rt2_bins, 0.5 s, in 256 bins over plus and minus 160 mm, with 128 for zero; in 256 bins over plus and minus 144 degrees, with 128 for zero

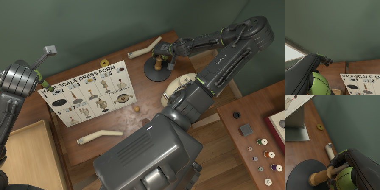R 288 -454 138, 1 -2 -100, 99 16 0, 15, tips 11 32 124, 24 64 125, 6 60 124, -10 43 56, -22 42 51. L 492 7 491, 0 0 -100, -100 0 0, 96, tips 15 12 123, 23 -106 124, 6 -106 125, -10 -40 66, -21 -39 59. Base. Camera 69 -40 1109, 17 -19 -97, -79 -61 -1

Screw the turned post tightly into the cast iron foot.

0 129 129 128 128 128 158 189 119 114 131 129 139 130 128 136 130 128 128 128 128 128 128 128 128 128 128 128 128 0 128 128 128 128 128 128 128 128 128 128 128 128 128 128 128 128 128 128
